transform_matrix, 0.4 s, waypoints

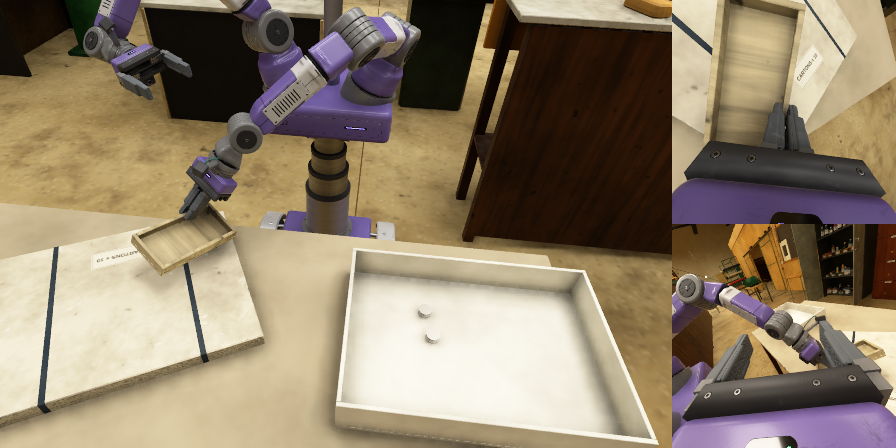R 403 -307 358, 52 85 -7, 84 -53 -15, 94. L 549 -253 120, 35 -56 -75, -53 -78 34, 8. Camera 1249 134 763, -74 -6 -67, -11 99 3
right matrix: 0.163 0.837 0.523 0.403 -0.018 -0.527 0.850 -0.307 0.986 -0.148 -0.071 0.358; gripper: 0.094
left matrix: 0.775 -0.529 0.346 0.549 -0.280 -0.778 -0.562 -0.253 0.566 0.339 -0.751 0.120; gripper: 0.008

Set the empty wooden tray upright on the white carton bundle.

right matrix: 0.162 0.837 0.522 0.402 -0.019 -0.527 0.850 -0.307 0.987 -0.148 -0.070 0.358
left matrix: 0.697 -0.646 0.312 0.543 -0.522 -0.755 -0.397 -0.286 0.492 0.114 -0.863 0.101; gripper: 0.000
